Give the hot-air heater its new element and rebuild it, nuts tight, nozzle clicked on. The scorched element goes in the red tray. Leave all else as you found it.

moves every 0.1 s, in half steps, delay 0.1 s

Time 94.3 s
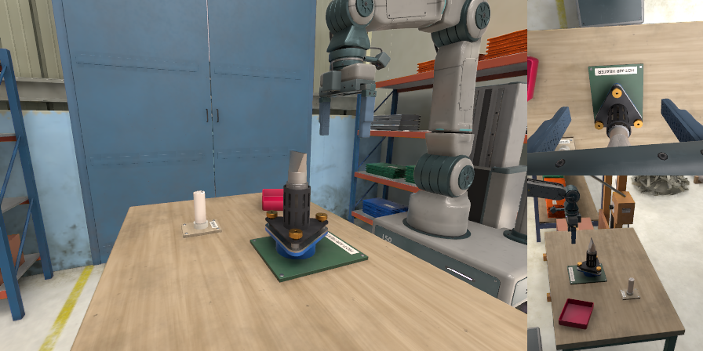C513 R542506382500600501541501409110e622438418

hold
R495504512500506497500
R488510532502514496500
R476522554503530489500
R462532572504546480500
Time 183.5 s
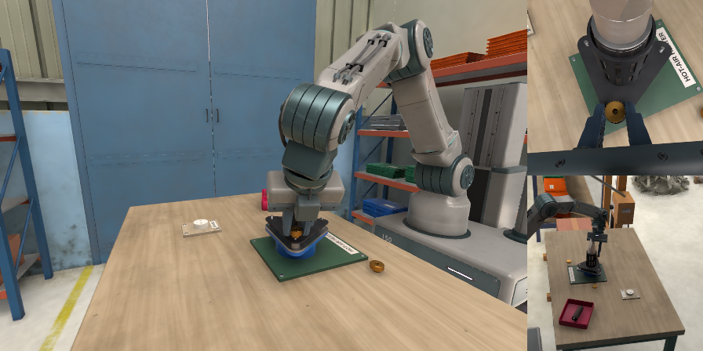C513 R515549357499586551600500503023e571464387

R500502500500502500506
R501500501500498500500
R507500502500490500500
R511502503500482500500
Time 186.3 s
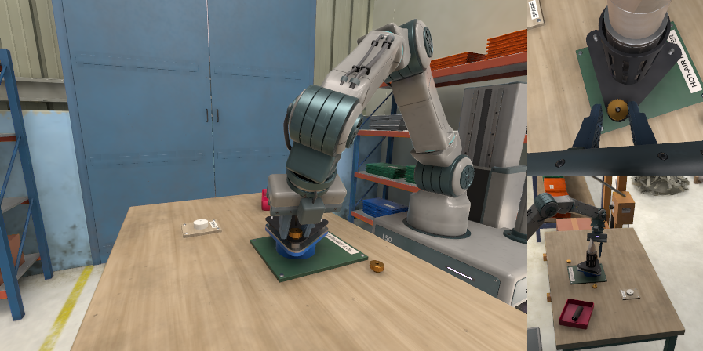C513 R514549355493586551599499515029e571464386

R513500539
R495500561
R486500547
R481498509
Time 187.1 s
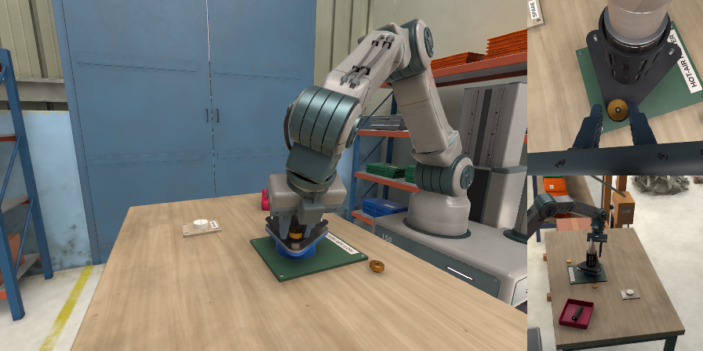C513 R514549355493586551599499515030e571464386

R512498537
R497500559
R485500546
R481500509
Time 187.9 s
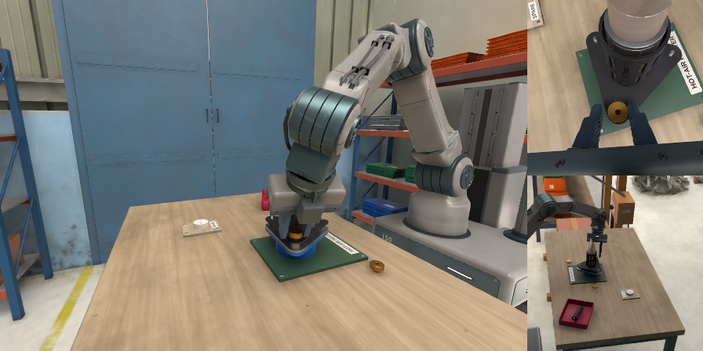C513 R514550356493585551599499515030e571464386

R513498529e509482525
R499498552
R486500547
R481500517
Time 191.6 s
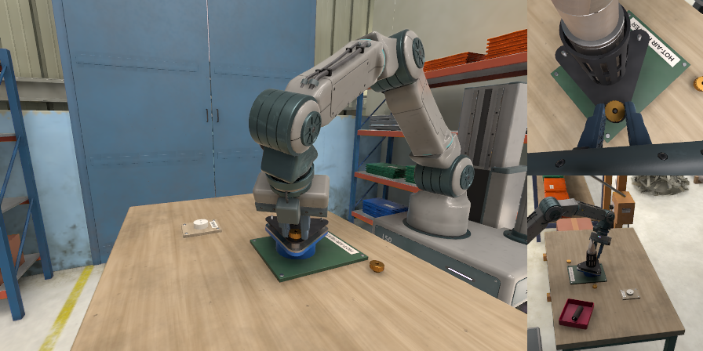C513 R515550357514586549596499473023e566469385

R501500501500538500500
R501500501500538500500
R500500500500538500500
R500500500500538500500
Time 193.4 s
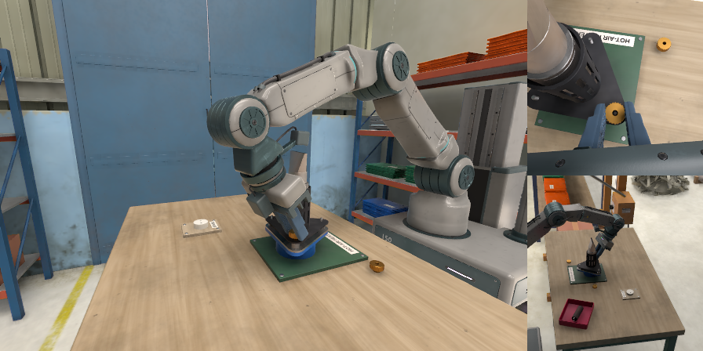C513 R516550357542586531560499420022e560473388

R500500500
hold
R499492499499498501500
R495474497494496508500
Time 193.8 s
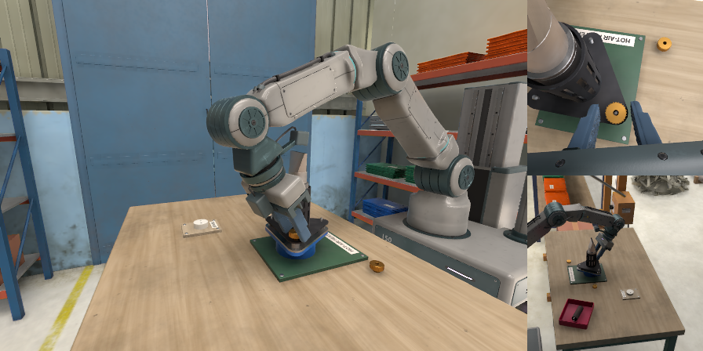C513 R515550357542586531560499420037e560473388

R502462490488490516500
R525468480479478524500
R550486472471466531500
R564506472467462532500
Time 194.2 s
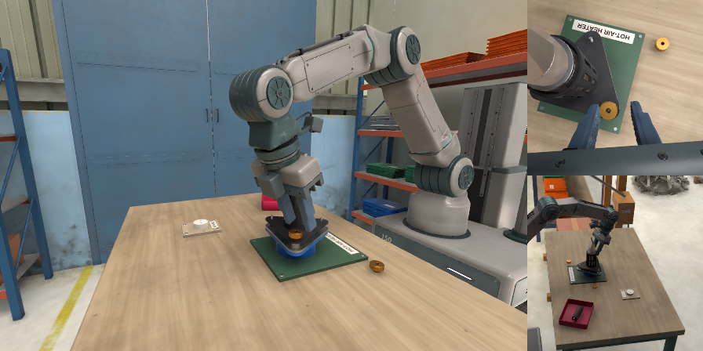C513 R520544353523595522572499430037e572460393

R566518478463462531500
R566524487460462528500
R568524495459462526513
R573526504458462522500
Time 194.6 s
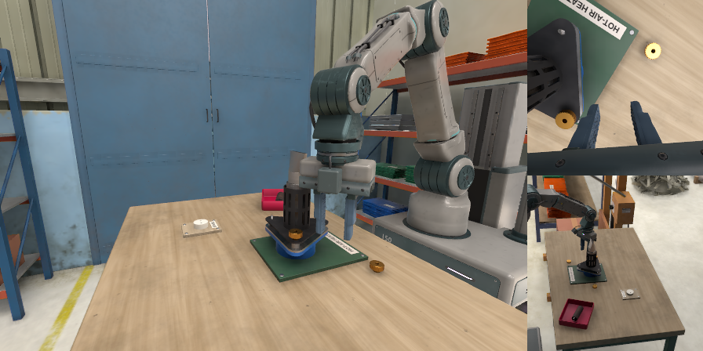C513 R534548350499600497589500454045e592446404

R576530513457464517500
R578536521460468515500
R570540524468474510500
R546540518
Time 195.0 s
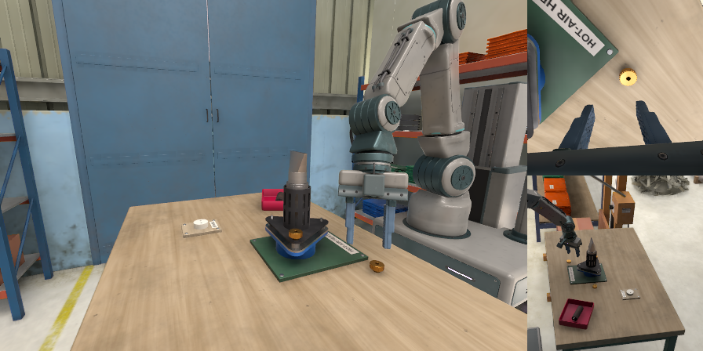C513 R549554353492595471596500473050e604441412

R521534508496496501500
R507520502
hold
hold
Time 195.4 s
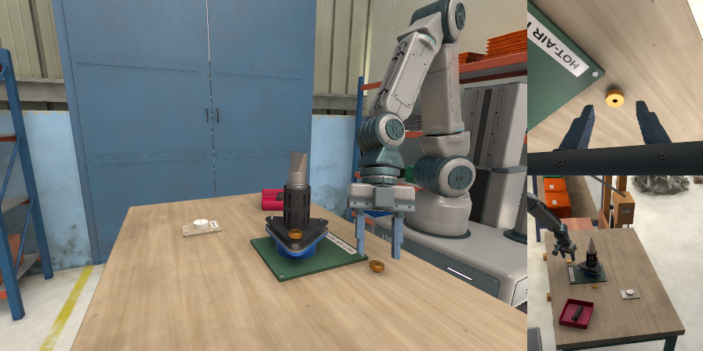C513 R553560355492594467597501477050e605441414

hold
hold
hold
R500500497
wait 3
R500510500
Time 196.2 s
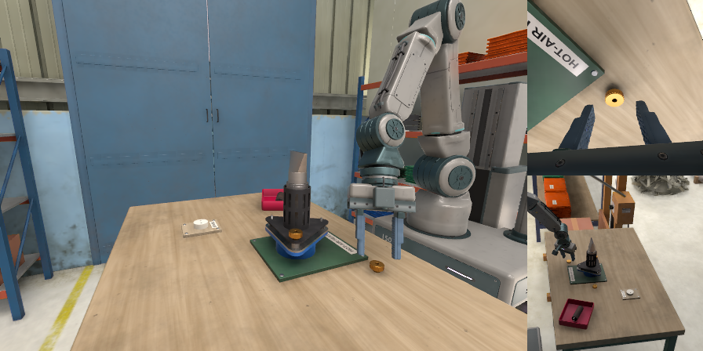C513 R553560355492594467597500477050e604441414

R500522500
R500526500
R500524500
R501514499
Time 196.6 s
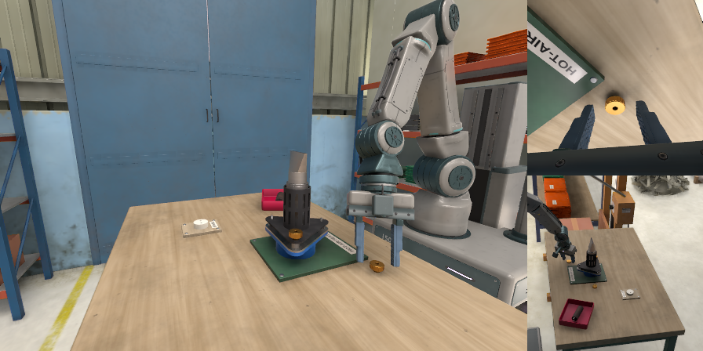C513 R553564355492594467597500477050e601442413

hold
hold
R499500501500500500468
hold
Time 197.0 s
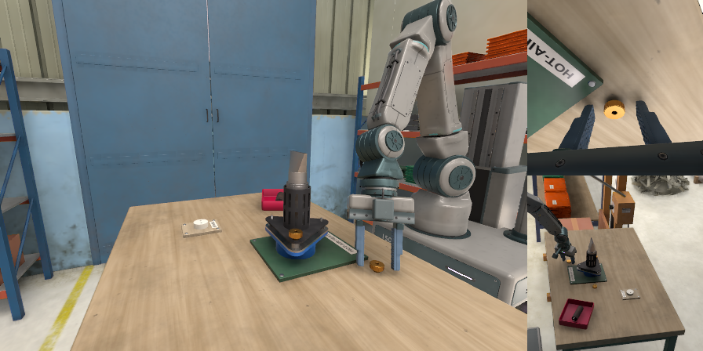C513 R553565354492594467597500477039e599442413

R500500500
hold
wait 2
R499478501500506500500
R496454504500518500500
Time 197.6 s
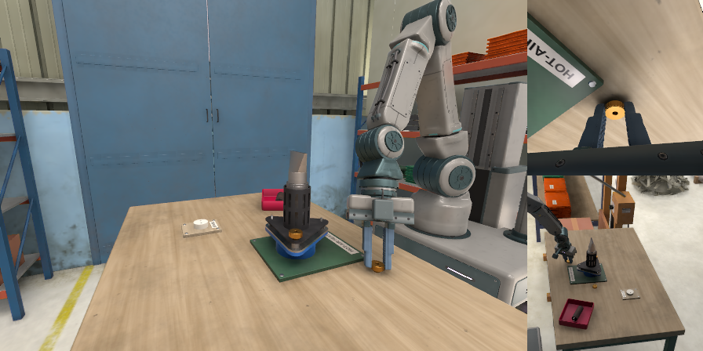C513 R553565354492594467597500477022e599442413

R483432520500536500500
R464422540500554500500
R441430563500564500500
R428448575500562500500
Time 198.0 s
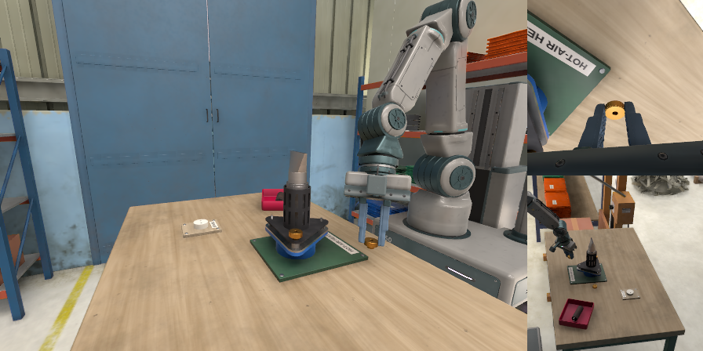C513 R549553359484594470589500454022e613439414

R426470577500542500500
R437484567500520500500
R456502547500508500500
R475512526
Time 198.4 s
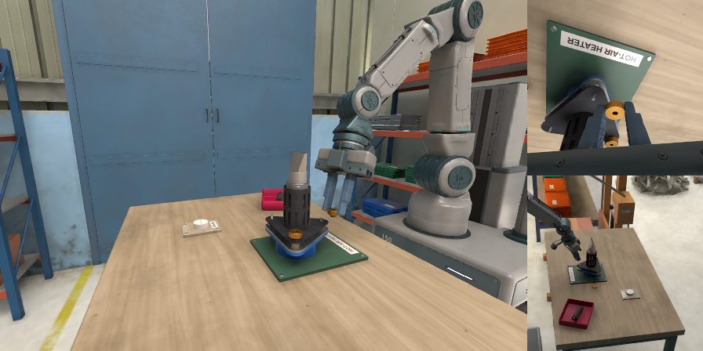C513 R535545374475594476570500429022e615439417

R488510511
R497504503
hold
hold
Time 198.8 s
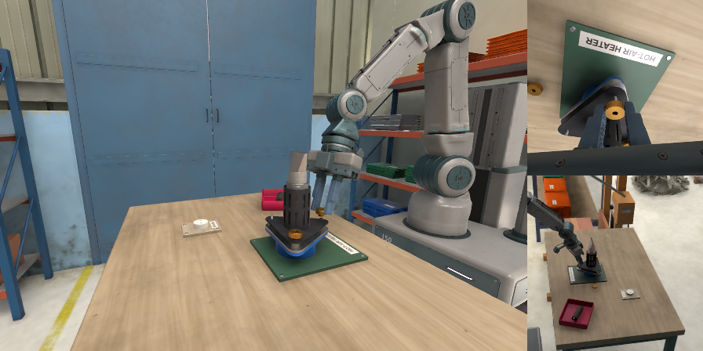C513 R532547378475594476569500428022e612439417

R500502500
R500506500500502500500
R500508500500514500500
R500508500500526500500
R500508500500532500500
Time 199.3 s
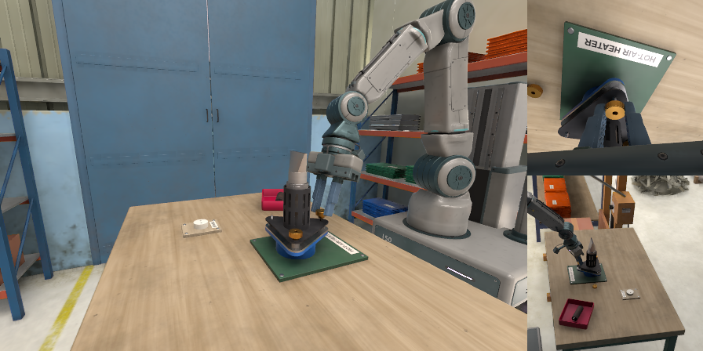C513 R531548377474594477566500425022e612439417

R500506500500530500500
R500504500500518500500
R499502499500506500510
R499502499500502500507
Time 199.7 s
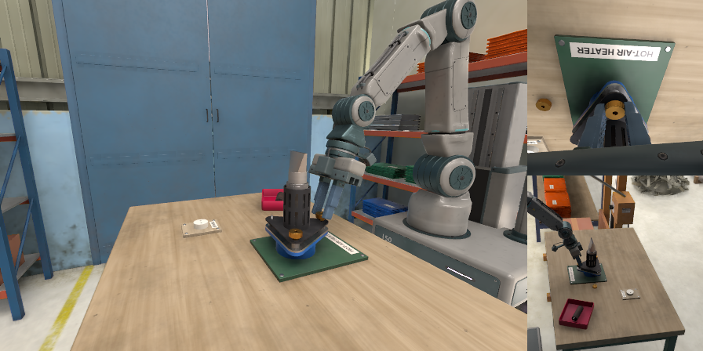C513 R532549378470594483550500414022e612439416

hold
hold
R501500501500498500500
R498500507500490500500
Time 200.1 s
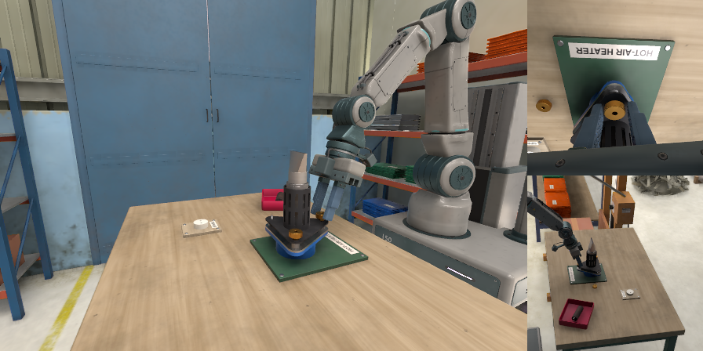C513 R531549377470594483550500413029e612439416

R492500509500482500500
R482500498500480500500
R474502483500480500500
R485502481
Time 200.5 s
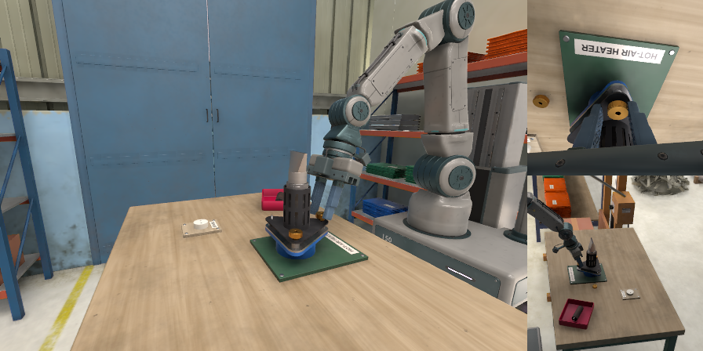C513 R530549378472594480558500419030e610440416

R514500485
R542498508
R551500533
R534500534500498500500
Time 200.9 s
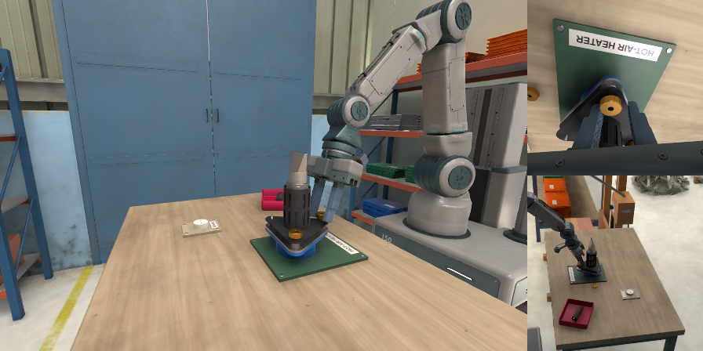C513 R531550376473594479562501422030e611439416

R497498521
R461500492
R449502467
R468500464
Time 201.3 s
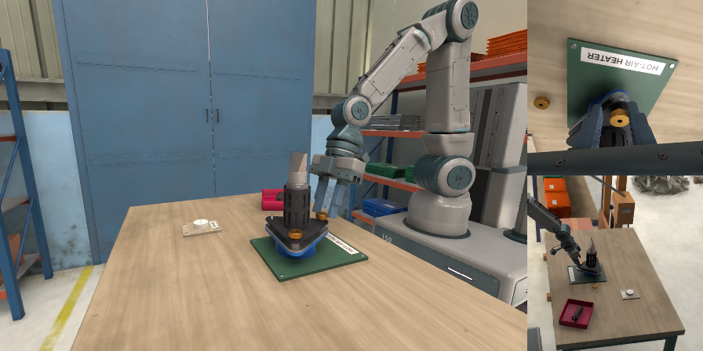C513 R533549380473594479563500423030e613439417

R503500479
R539500508
R551500533
R535500536
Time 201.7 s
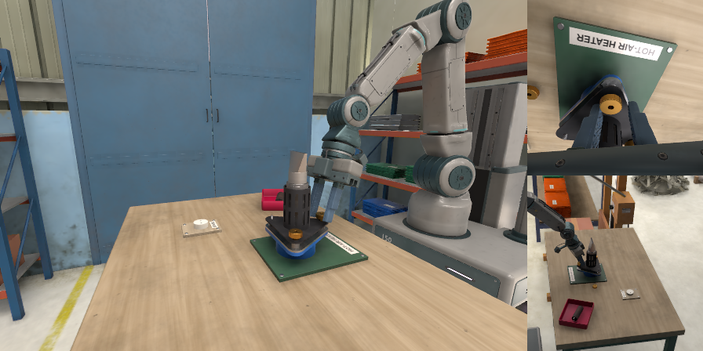C513 R532550377473594479563501422030e614439417

R497500521
R462500491
R449500467
R468500464
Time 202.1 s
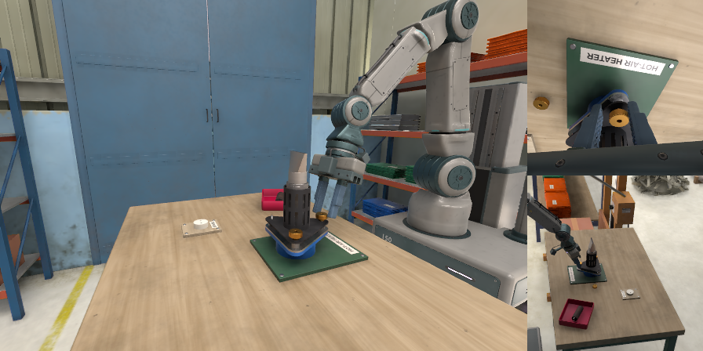C513 R533550380473594479563500423030e612439417

R503500479
R539500508
R551500533
R536500535
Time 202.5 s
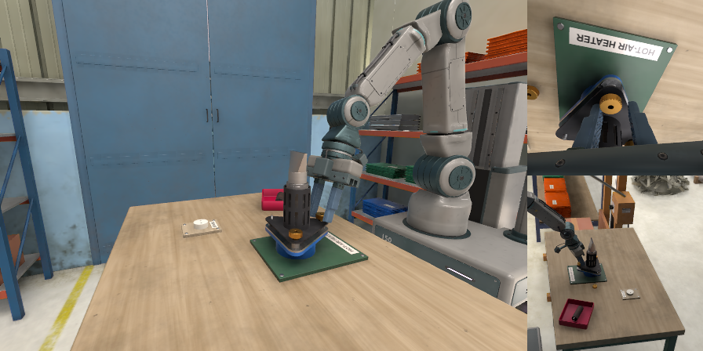C513 R531550376473594479563501422030e611439416

R497500521
R461500492
R449500467
R465500464
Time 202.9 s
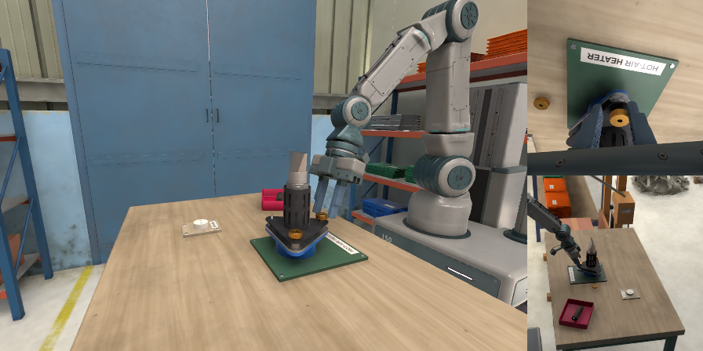C513 R531550378473594479563500423029e609440416

R503500479
R541498506
R552498534
R534500534
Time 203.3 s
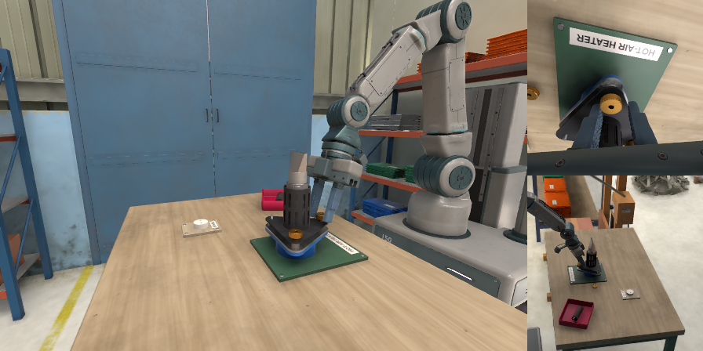C513 R531550376473594479563501422029e611439416

R497500521
R461500492
R451500469
R469500466
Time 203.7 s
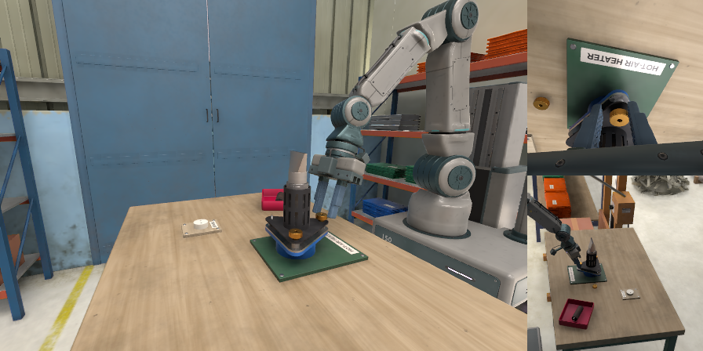C513 R533550380474594479563500423030e612439417

R503500479
R535498503
R545498527
R531498531
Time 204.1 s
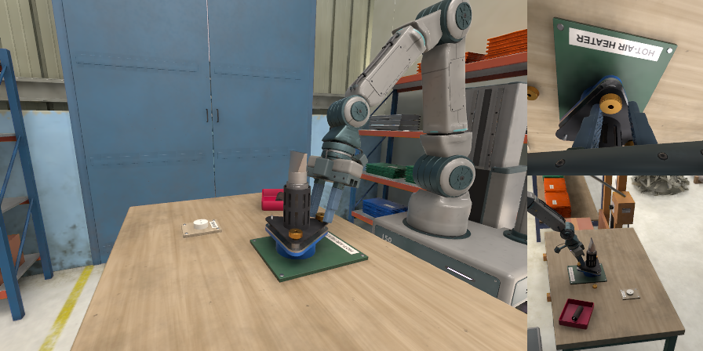C513 R531550376473594479563501422030e610440416

R496498520
R463502495
R455502473
R471500467
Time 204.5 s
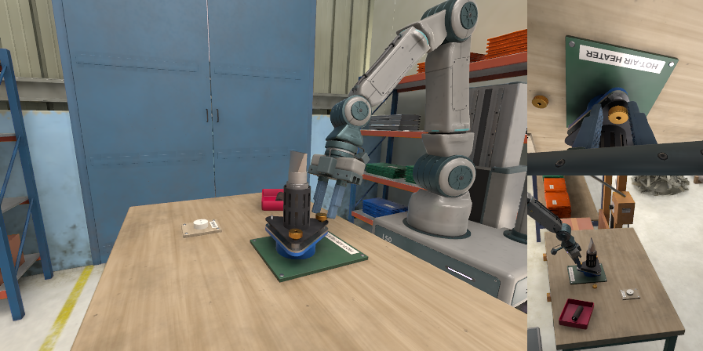C513 R533550379474594479563500423029e612439417

R501502477
R537500505
R544500528
R529500533
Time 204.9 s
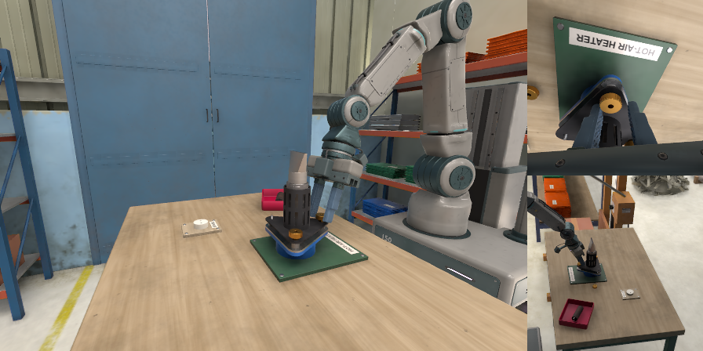C513 R531550376472594479563501422030e610440416

R500498524
R465500497
R456500472
R471500467
